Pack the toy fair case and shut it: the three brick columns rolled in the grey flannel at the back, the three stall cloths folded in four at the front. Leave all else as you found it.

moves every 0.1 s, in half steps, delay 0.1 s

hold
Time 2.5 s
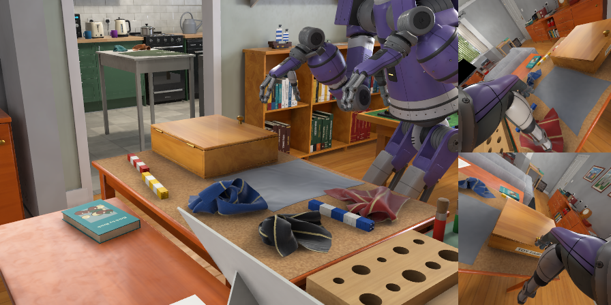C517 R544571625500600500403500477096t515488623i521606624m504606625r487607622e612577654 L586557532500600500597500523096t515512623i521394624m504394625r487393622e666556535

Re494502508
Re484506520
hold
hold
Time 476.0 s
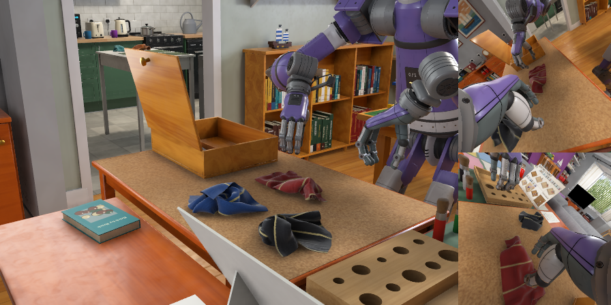C517 R544586542499600500472500404047t515516624i521577625m504577625r487578622e545551639 L584579485500600500569500428031t515476625i521430625m504430625r487430622e668545481

R487490544501466498500
R487494544500466500500e488464547
R488498543500468500500
R488500543501466498500
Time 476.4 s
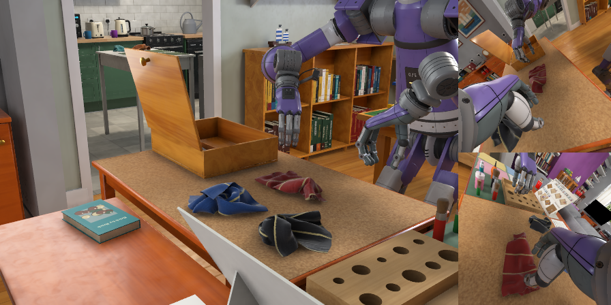C517 R542584551499600500496500400047t515516624i521577625m504577625r487578622e543544649 L584579485500600500569500428031t515476625i521430625m504430625r487430622e668545481

R488500543501466498500
R488500543500466500500
R488502543500466500500
R489502541500466500500
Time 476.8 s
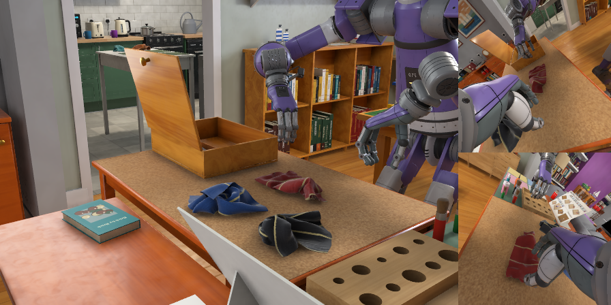C517 R539584560500600500521500402047t515516624i521577625m504577625r487578622e543539656 L584579485500600500569500428031t515476625i521430625m504430625r487430622e668545481

R488500540500466500500
R489500534500472500500
R493500524500480500500
R498500513
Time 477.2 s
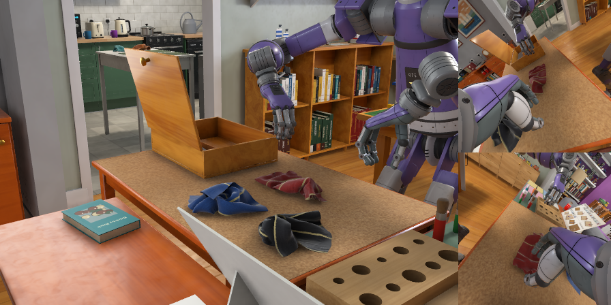C517 R537584566500600499539499408047t515516624i521577625m504577625r487578622e543537659 L583579485500600500569500428031t515476625i521430625m504430625r487430622e668545481

R499500504503496499500
hold
R499500497500500500500
R500500500
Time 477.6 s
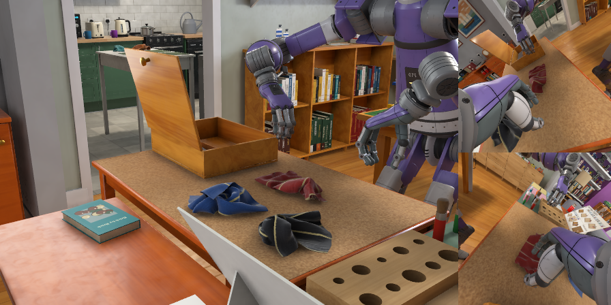C517 R537584567500600500541500409047t515516624i521577625m504577625r487578622e543537659 L583579485500600500569500428031t515476625i521430625m504430625r487430622e668545481

hold
R500502500t500503500i500497500m500498500r500497500 L499502502t500497500i500503500m500503500r500503500
R503504495t500508500i500492500m500492500r500495500 L491506511499502502500t500494500i500505500m500505500r500505500
R506508492500498500500t500503500i500499500m500499500r500494500 L479510520499504502500i500505500m500505500r500505500
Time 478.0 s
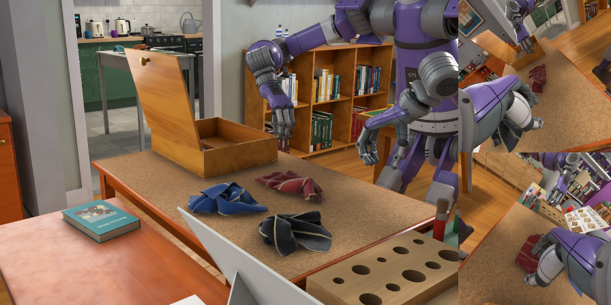C517 R537585567500600500541500409041t515518624i521574625m504575625r487576622e543537659 L583580486500600499569500428027t515474625i521433626m504432626r487432622e667545481

R509512487t501512498i500494499m500497499r500494500 L468516534500506500500t500496499m500501499
R511516483500498500500t500502500i500496500m500497500 L458520542500508500500t501487497i500507498m500504499r500502500
R513518480500498500500t500503500r500496500 L455524547500510500500t500497499i500502499m500501499
R513518480t499501501i500497501m500496501 L453524548500510500500t501492498i500505499m500504500
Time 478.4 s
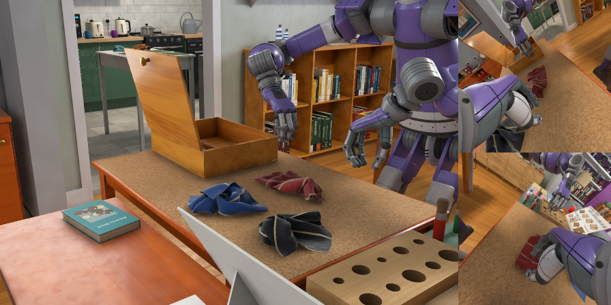C517 R540588563500600500542500409030t515524624i521569625m504571625r487570622e543539656 L575583494500600499565500424011t516464623i521439624m504436625r487436622e659549483

R513518480500498500500t500503500i500498500m500499500 L453526548500510500500t499506502i500497501m500500501
R513518480500498500500t501515497i499491498m500496499 L455524547502508501500
R515520481500498500500t500501500i500498500m500499500 L455528547502508501500i500497501
R512524482t500507498i500495499m500497499 L456532548499508502500
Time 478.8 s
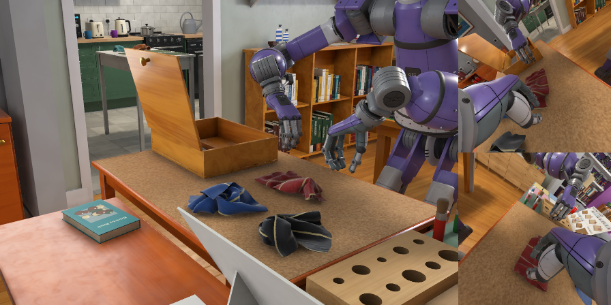C517 R542591559500600500544500410016t516533623i521563624m504567625r487568622e543542652 L566589504500600500560500420018t515469625i521437625m504437625r487436622e649553488

R512528482t499493502i500505501m500500501 L458536544499506502500t500501500
R511528483 L462538539500506500500
R509524487 L470532531
R505518489 L479524524
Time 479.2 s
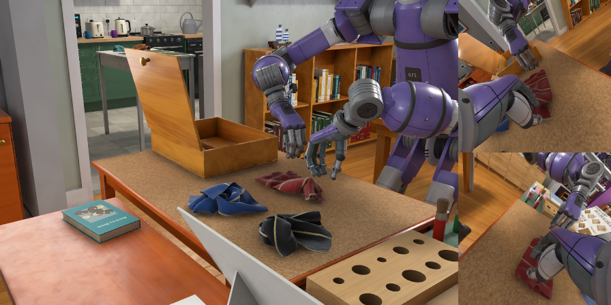C517 R545597556500600500544500410025t515527625i521567625m504567626r487568622e544546649 L558596512500600500557500418019t515470625i521436625m504437626r487436622e641556493

L488512514499502502500
hold
R500500500
hold
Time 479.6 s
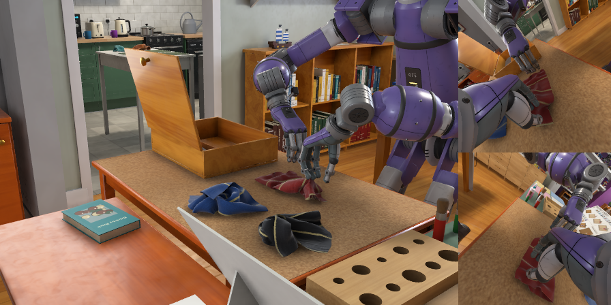C517 R545598555500600500544500410025t515527625i521567625m504567626r487568622e544546648 L556598513500600499556500417019t515470625i521436625m504437626r487436622e640557494

L500502500
R501506498 L500508500
R501512498 L497514501
R502522497 L496522502
R502528494 L495528504
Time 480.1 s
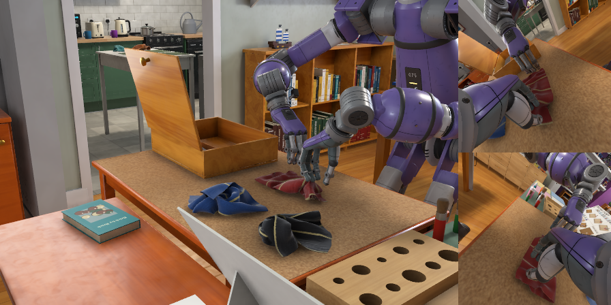C517 R545601555500600500544500410025t515527625i521567625m504567626r487568622e545547647 L556601514500600499556500417019t515470625i521436625m504437626r487436622e639558495

R502532494500498500500 L496532502503498499500
R502530494e503506492 L496530502
R501526496 L496526502
R501524498 L496524502
